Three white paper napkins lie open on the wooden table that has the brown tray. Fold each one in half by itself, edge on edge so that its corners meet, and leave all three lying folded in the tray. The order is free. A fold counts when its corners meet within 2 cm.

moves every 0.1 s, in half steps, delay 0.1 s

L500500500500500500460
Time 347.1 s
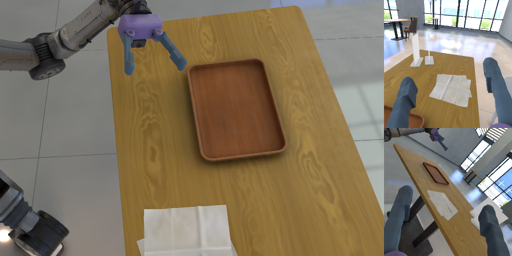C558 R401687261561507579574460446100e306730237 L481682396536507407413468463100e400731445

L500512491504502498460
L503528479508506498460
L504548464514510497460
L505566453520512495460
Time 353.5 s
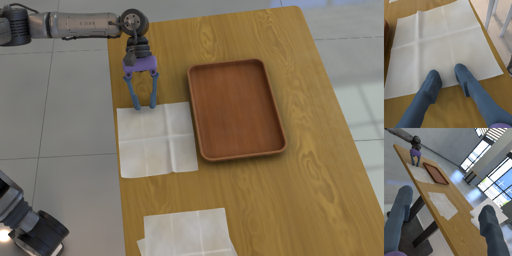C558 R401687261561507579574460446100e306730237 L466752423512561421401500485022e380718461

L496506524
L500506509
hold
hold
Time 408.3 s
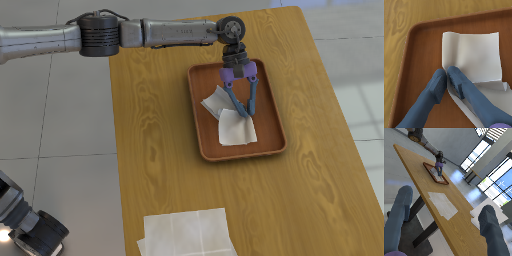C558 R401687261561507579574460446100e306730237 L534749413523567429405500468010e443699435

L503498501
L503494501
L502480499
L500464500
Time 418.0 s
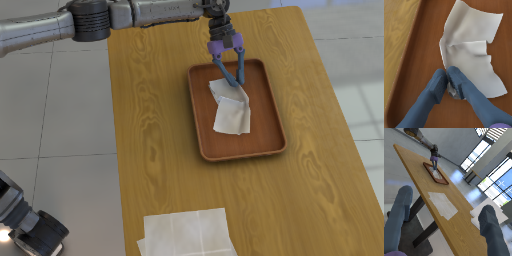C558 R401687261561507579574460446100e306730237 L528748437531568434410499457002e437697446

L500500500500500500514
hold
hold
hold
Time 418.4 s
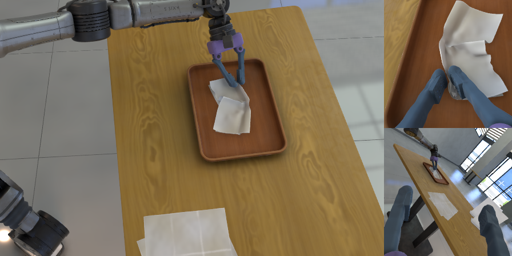C558 R401687261561507579574460446100e306730237 L528748437531568434410499457016e437697446

hold
hold
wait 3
L500496500
L500488500
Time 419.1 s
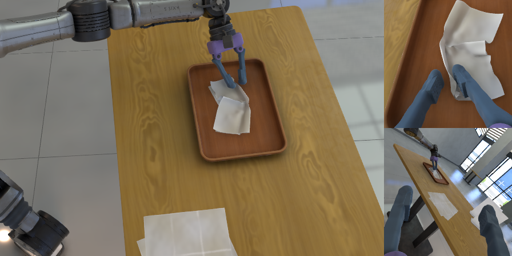C558 R401687261561507579574460446100e306730237 L528748437531568434410499457016e437697446

L500470500
L499454498
L496442497
L492446493499498498524
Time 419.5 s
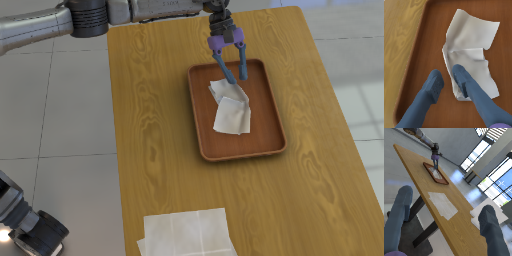C558 R401687261561507579574460446100e306730237 L528742437531568434410499457016e435696449

L488464490499488498500e458500541
L487482488499480498500e449518537
L485492487497472499500e440522537
L479494484497466499500e433526536
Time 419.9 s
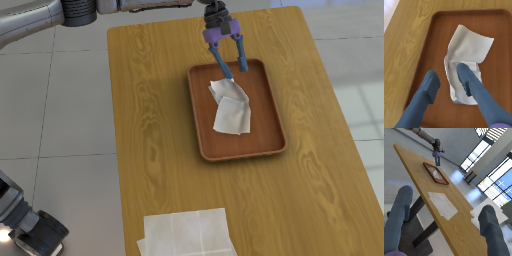C558 R401687261561507579574460447100e306730237 L526733434537568437414500449039e426695457

L474496479499466498500e432526529
L474496479499466498500
L474496479497464499500
L471496479497464499500
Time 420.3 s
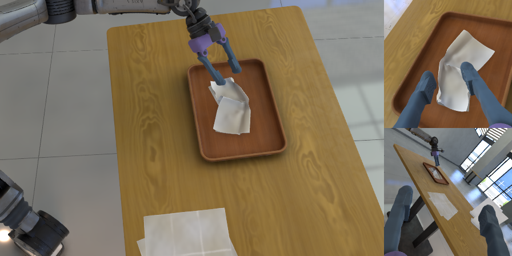C558 R401687261561507579574460447100e306730237 L521732430553567448430501429040e412700464

L470496477499466498500
L473498478499466498500
L473498478497466499500
L474498479497466499500
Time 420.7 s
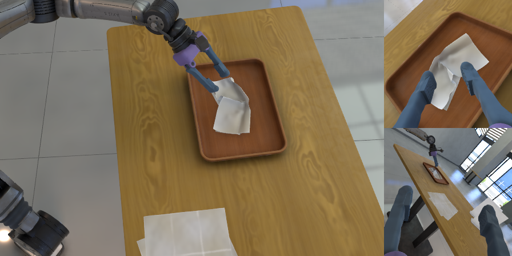C558 R401687261561507579574460447100e306730237 L514731425567566466455501411040e400704467

L479498484497472499500
L485498487497480499500
L490500494500488500500
hold
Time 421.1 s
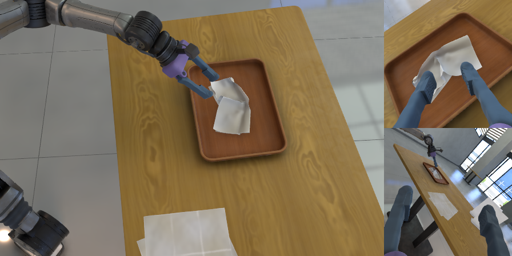C558 R401687261561507579574460446100e306730237 L510731422573565478471500404040e397707466

L500500500
hold
L502500499500500500524
L507504501499494503500
L516510501500486504500
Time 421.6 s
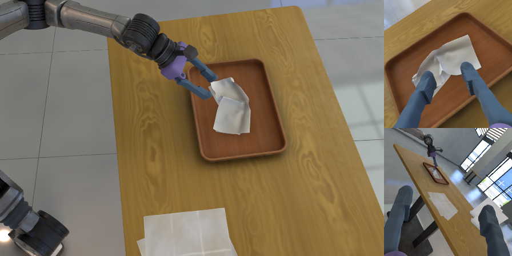C558 R401687261561507579574460446100e306730237 L510731422573565480474500404040e398707466

L528520497502480508500
L537524497502474513500e560480490
L535526498503472514500
L529526499502472513500
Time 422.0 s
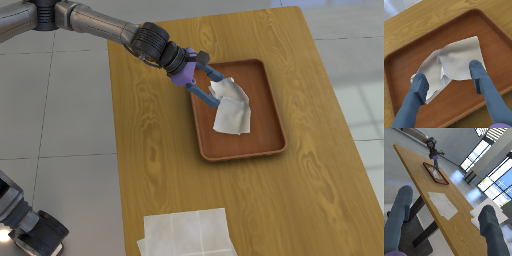C558 R401687261561507579574460446100e306730237 L515735421571569491488499401064e406706464

L521522501500478509500
L513520500500488504500
L506522499
L502524499
